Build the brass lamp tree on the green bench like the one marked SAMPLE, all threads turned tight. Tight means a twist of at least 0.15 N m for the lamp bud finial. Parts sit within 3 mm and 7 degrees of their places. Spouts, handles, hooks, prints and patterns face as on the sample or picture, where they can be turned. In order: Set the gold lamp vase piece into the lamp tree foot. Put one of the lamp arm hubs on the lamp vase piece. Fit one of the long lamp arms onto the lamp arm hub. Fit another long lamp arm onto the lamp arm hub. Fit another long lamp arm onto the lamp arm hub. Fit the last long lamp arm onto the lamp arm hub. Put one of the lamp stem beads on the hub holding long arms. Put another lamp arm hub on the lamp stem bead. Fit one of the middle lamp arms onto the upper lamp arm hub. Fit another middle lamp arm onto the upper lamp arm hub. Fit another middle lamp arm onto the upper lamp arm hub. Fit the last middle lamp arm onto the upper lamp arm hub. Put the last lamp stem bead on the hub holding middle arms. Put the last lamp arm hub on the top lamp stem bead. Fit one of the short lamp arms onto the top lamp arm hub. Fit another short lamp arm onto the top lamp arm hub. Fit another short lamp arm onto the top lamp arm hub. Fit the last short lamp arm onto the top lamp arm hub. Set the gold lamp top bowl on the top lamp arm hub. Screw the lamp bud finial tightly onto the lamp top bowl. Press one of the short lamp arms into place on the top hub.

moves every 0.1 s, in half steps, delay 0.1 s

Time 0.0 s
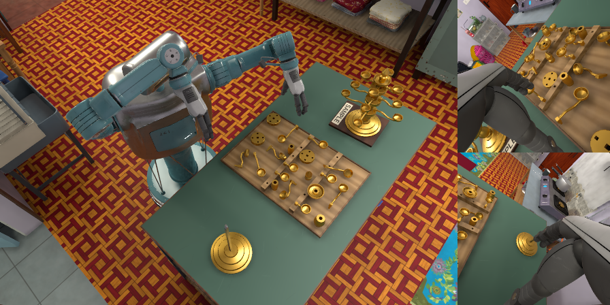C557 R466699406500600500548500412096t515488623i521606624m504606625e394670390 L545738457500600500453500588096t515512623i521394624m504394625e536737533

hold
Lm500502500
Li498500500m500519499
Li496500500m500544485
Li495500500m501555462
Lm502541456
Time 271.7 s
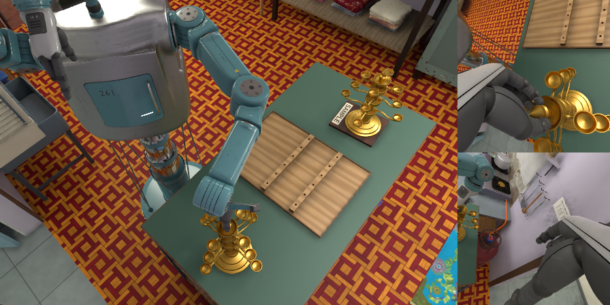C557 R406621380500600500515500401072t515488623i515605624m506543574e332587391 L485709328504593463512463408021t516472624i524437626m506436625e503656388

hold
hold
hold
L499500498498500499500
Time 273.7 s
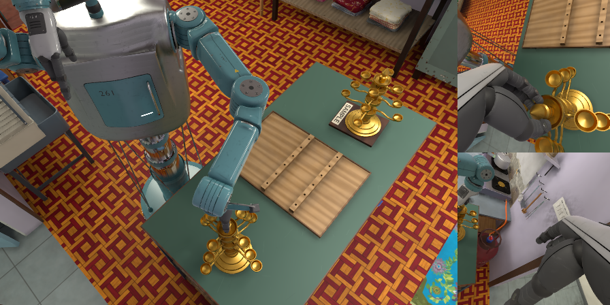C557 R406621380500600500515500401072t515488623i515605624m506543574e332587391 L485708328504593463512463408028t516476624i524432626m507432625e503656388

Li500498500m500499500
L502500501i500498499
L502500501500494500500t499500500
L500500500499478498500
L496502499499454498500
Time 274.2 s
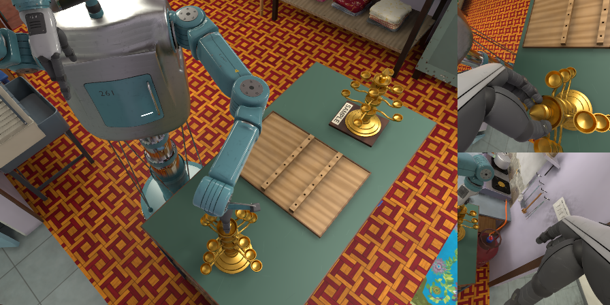C557 R406621380500600500515500401072t515488623i515605624m506543574e332587391 L485708328507593463518463409030t515476624i524430625m507431625e503656388

L495502497500422500500
L493500496500398500500i500501500
L493498494500390500500
L495500495500388500500e516502510
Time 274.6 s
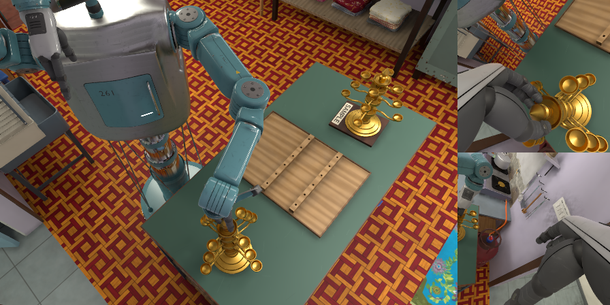C557 R406621380500600500515500401072t515488623i515605624m506543574e332587391 L484709328529593475570462439030t515476624i524431625m507431625e503658389

L498500493500386500500
L500500494500386500500
L500500494500386500500
L502500492500388500500
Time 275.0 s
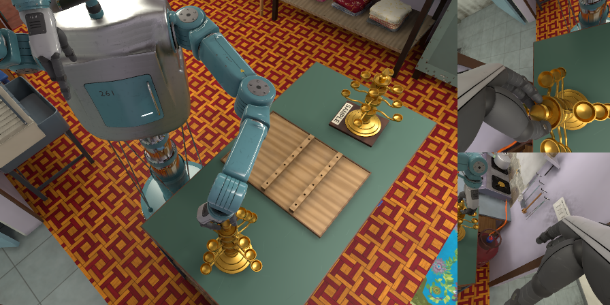C557 R406621380500600500515500401072t515488623i515605624m506543574e332587391 L485709327538592504592462510029t515476624i524431625m507431625e508659392

L502500492499388502500e526500521
L503500495499386502500e527494522
L505500495500386500500
L507500496500386500500
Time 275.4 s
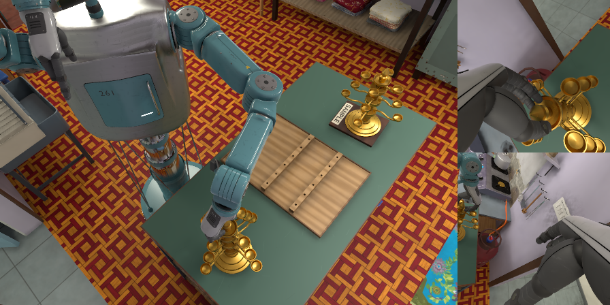C557 R406621380500600500515500401072t515488623i515605624m506543574e332587391 L485709327523592530555462574029t515476624i524431625m507431625e513659396

L507500498500386500500
L506500500500386500500
L506500500500386500500
L506500502500386500500
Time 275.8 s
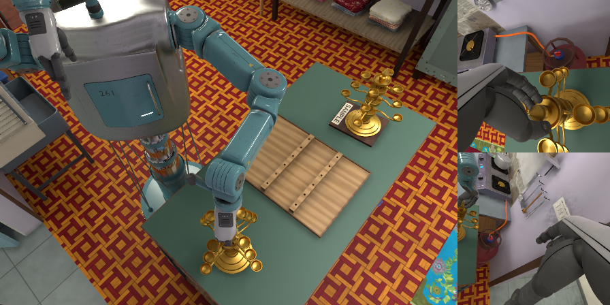C557 R406621380500600500515500401072t515488623i515605624m506543574e332587391 L485709327494592538483462591029t515476624i524431625m507431625e514659398

L506500502500386500500e497496497
L505500503498388499500
L505498505498388499500
L504500507500386500500
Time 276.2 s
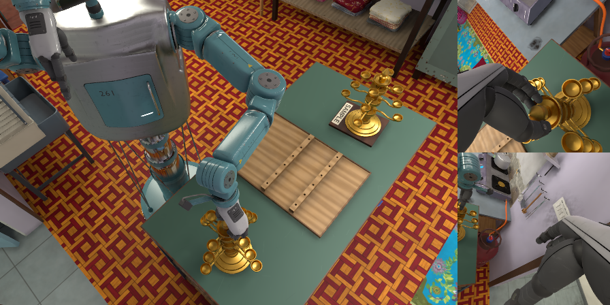C557 R406621380500600500515500401072t515488623i515605624m506543574e332587391 L485708327468593520422462550029t515476624i524431625m507431625e513659396

L502500507502386501500
L500500506500394500500e478502482
L498502506500414500500e485490486
L499500504501440498500
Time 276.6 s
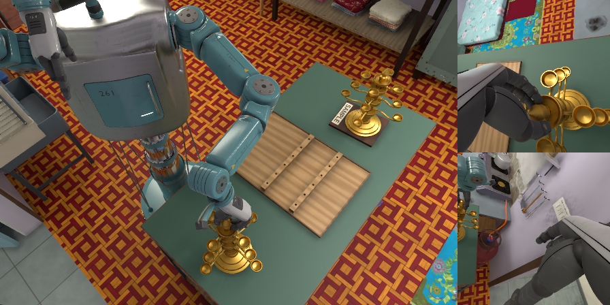C557 R406621380500600500515500401072t515488623i515605624m506543574e332587391 L485709327462592494409462484029t515476624i524431625m507431625e509660393

L499500502501468498500
L500500500500490500500
hold
hold
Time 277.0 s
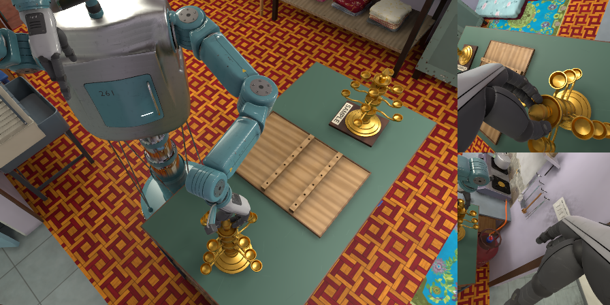C557 R406621380500600500515500401072t515488623i515605624m506543574e332587391 L485709328464593489412462472029t515476624i524431625m507431625e508660392

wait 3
L502498501t500497500i500502500m500502500
Lt500495500i500504500m500505500
Lt500495500i500504500m500505500
L501500498500502500500t500499500i500504500m500505500
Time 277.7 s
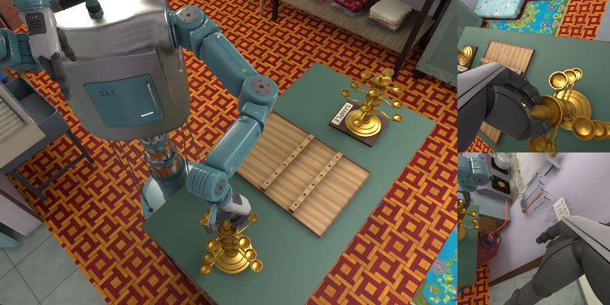C557 R406621380500600500515500401072t515488623i515605624m506543574e332587391 L486708328464593489412462472023t515473625i524434625m507434626e508660393

L501500498500518500500t500501500i500505500m500501500
L501500496500540500500i500505500
L500500494500572500500t500495499i500501500m500502499e517488513
L498500491499598502500t500490498i499502499m500505499
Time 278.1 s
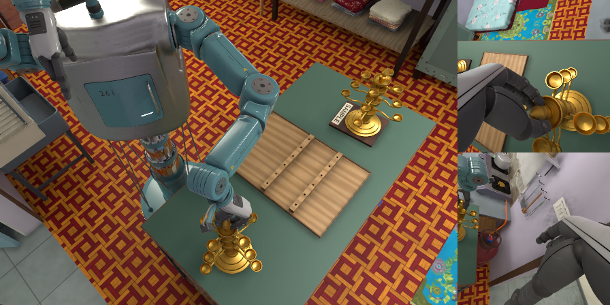C557 R406621380500600500515500401072t515488623i515605624m506543574e332587391 L486708327463593500407463498022t515474625i524437626m507435626e510658394

L498500493499610502500
L495502495500612500500t500490498i499503499m500506498
L495502495500614500500
L495502497500614500500t500489497e513494512
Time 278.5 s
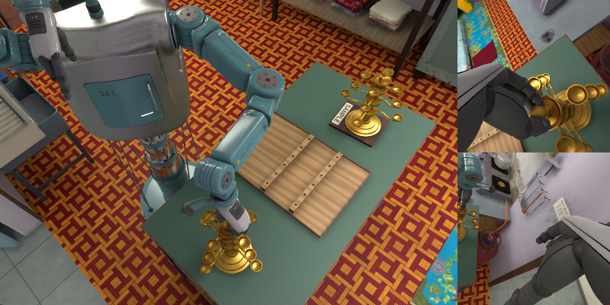C557 R406621380500600500515500401072t515488623i515605624m506543574e332587391 L486708327474593527434462566021t516472625i524437625m507435626e514658397

L493502496499614502500t499488497i500504499m499507498
L494502498499614502500t499487496i499505498m499508497
L494502500500614500500t499488497i499504499m500507497
L494502500500614500500t499487497i499504499m500507497
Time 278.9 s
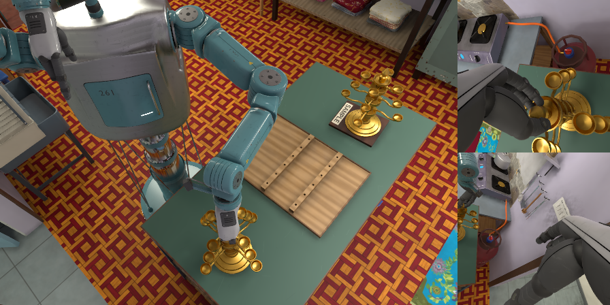C557 R406621380500600500515500401072t515488623i515605624m506543574e332587391 L485708327502593537504463593020t516472625i523437625m506435626e515658398

L495502503502614501500t499486496m500508497e488498489
L497500505502614501500
L497500505500614500500
L498502506500614500500
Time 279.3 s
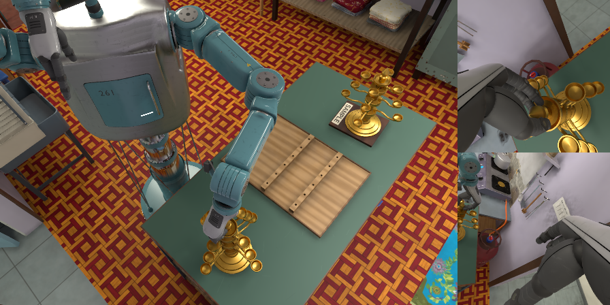C557 R406621380500600500515500401072t515488623i515605624m506543574e332587391 L484708327528593524571463560020t516472625i523437625m506435626e512658395

L498502506501614498500
L500502506501614498500
L502502507501614498500e475490477
L503502505502614499500t497487496
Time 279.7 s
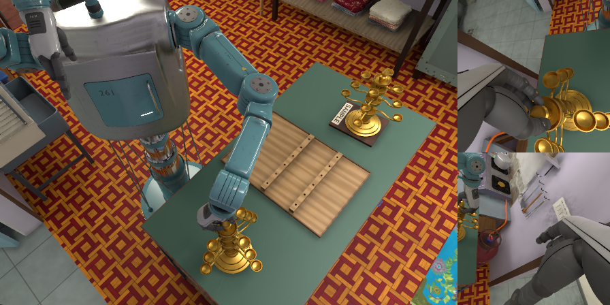C557 R406621380500600500515500401072t515488623i515605624m506543574e332587391 L484708328537593495592463490020t517472624i523437625m506435626e507658391

L505502505501614498500
L505502503501614498500
L508502502501614498500
L508502502501610498500e490488491
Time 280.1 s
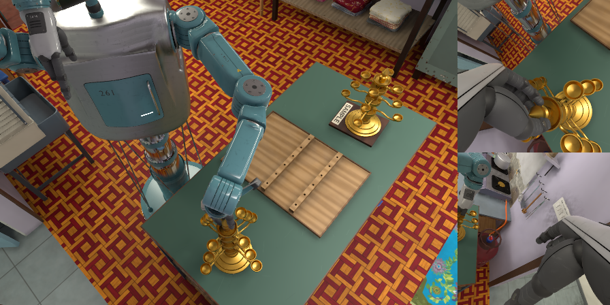C557 R406621380500600500515500401072t515488623i515605624m506543574e332587391 L485709328521593469555463426021t516472624i524437625m506435626e504657389

L506502500501592498500
L504502499501568498500
L501502498499538498500
hold
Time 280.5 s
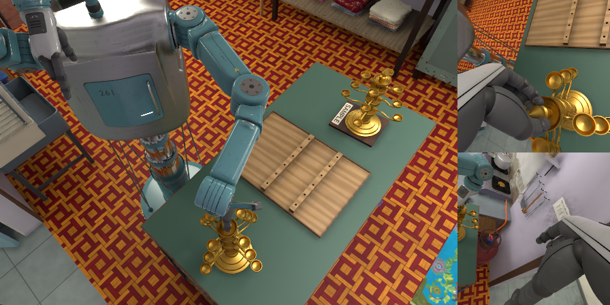C557 R406621380500600500515500401072t515488623i515605624m506543574e332587391 L485709328504593463512463408021t516472624i523437625m506435626e503655388

hold
hold
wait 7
L500500500500500500500
Lt497487497
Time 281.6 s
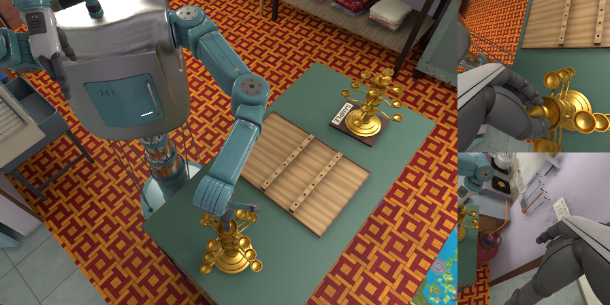C557 R406621380500600500515500401072t515488623i515605624m506543574e332587391 L485709328503593463511463408021t515472624i523437625m506435626e503655388

hold
hold
L500500500500500500500
hold
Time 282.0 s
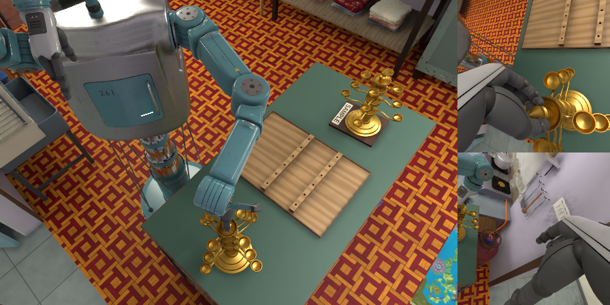C557 R406621380500600500515500401072t515488623i515605624m506543574e332587391 L486709328503593463511463408020t514472625i523438625m506435626e503655388

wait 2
Lt500490497i500503499m500506497
Lt500497499i500501499m500502499
Lt500501500i500499500m500499500
Lt500501500i500498500
Lt500502500i500498500m500497500
Lt500502500i500497500m500497500
Lt500504500i500496500m500496500
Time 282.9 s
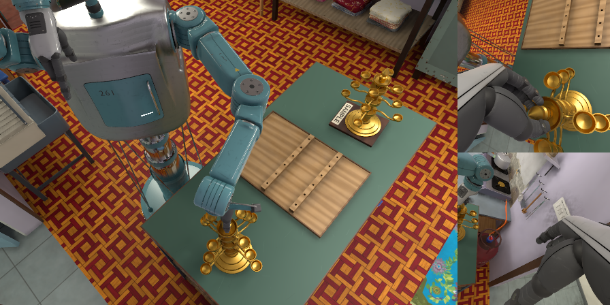C557 R406621380500600500515500401072t515488623i515605624m506543574e332587391 L485709328503593463511463408025t514475625i524435625m506433626e503655388

L500500500t500502500
Lt501501500m500499500
Lt501499500i500498501
L500500500500496500500
L498500499499482498500i500499500
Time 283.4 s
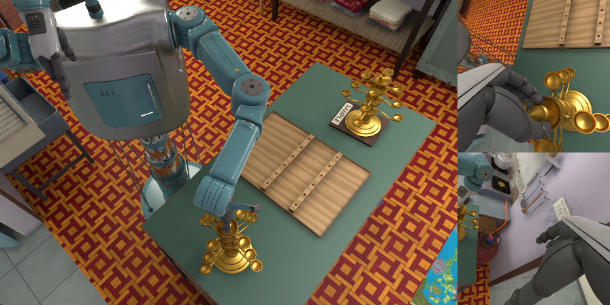C557 R406621380500600500515500401072t515488623i515605624m506543574e332587391 L485709328504593463512463408031t514476625i524431626m506430626e503655389

L497502497499460498500
L495502497498428499500
L493500496500402500500
L495500497500390500500
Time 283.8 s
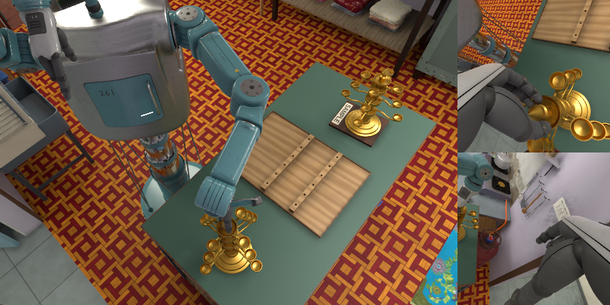C557 R406621380500600500515500401072t515488623i515605624m506543574e332587391 L485709328518592467545462419030t515476625i524431625m506430626e503657389

L495500495500388500500e513502507
L495500495500388500500
L498500493500386500500
L500500492499386502500
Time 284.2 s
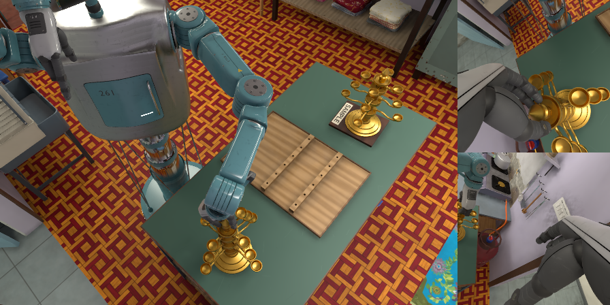C557 R406621380500600500515500401072t515488623i515605624m506543574e332587391 L485709328537592490589462477030t515476625i524431625m506430626e506658391

L502500492499386502500
L502500492500388500500e526498521
L503500495500388500500e526494519
L503500495500386500500
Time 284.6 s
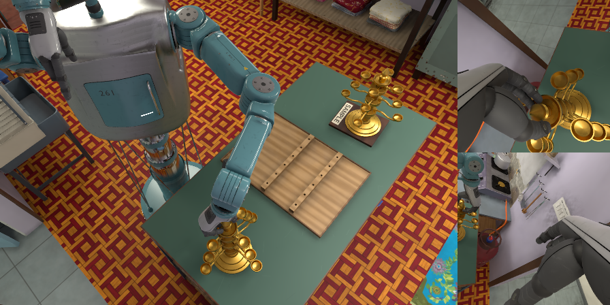C557 R406621380500600500515500401072t515488623i515605624m506543574e332587391 L485709327532592520578462550030t515476625i524431625m506430626e511658395

L505500495499386502500
L507500498499386502500
L509500498500386500500
L508500500500386500500e507492506
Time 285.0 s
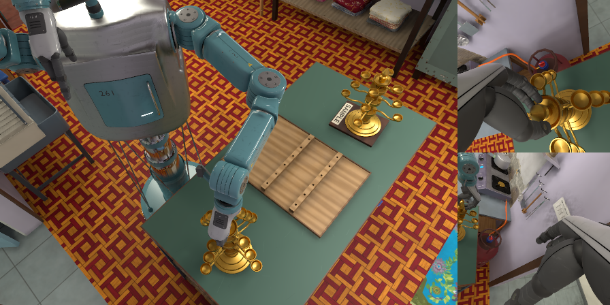C557 R406621380500600500515500401072t515488623i515605624m506543574e332587391 L485709327507593537517462591030t515476625i524431625m506430626e515658397

L506500502500386500500
L505500503500386500500
L505500503500386500500
L505500503500388500500
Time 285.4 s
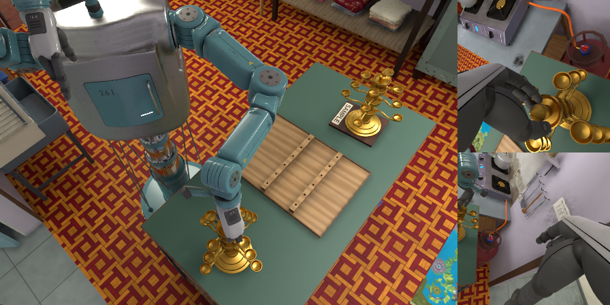C557 R406621380500600500515500401072t515488623i515605624m506543574e332587391 L486709327477593531445462574030t515476625i524431625m506430626e514658397

L504500507500388500500e485502486
L502500507500386500500
L500500506500390500500
L500502506500410500500
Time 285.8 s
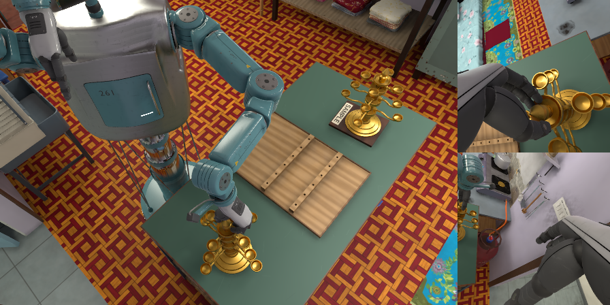C557 R406621380500600500515500401072t515488623i515605624m506543574e332587391 L486709327462592504408462510030t515476625i524431625m506430626e511659394

L499500504501434498500
L499500502501464498500
L499500502500486500500
L500500500
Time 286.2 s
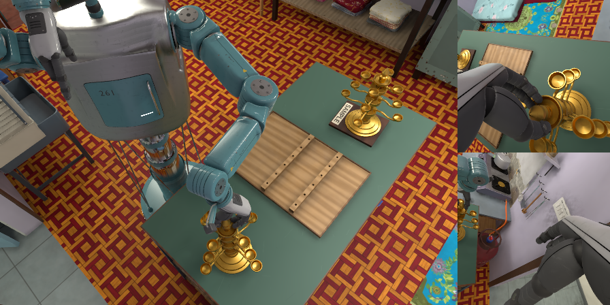C557 R406621380500600500515500401072t515488623i515605624m506543574e332587391 L486709328464593489411463473030t515476625i524431625m506430626e508660393

hold
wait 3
Lt501499500m500501500
Lt501494500i500504500m500506500
L498500499500502500500
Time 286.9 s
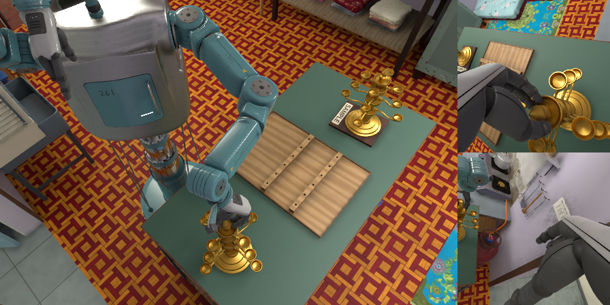C557 R406621380500600500515500401072t515488623i515605624m506543574e332587391 L486709328464593489412462473028t515474625i524431625m506432626e508660393

Lt500494500i500504500m500506500e501492498
L500500500501504498500t500501499i500505500m500501499
L501500498500518500500m500501499
L501502496500538500500t500496499i499500500m500503499
